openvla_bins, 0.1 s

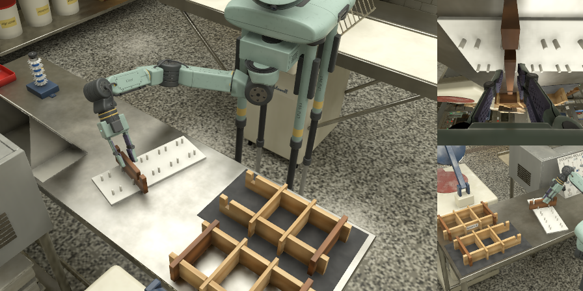R -307 46 1434, 34 92 20, 79 -40 47, 29. Base. Camera 1921, 1 -75 -66

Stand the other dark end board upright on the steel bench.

128 130 130 128 128 128 61 128 128 128
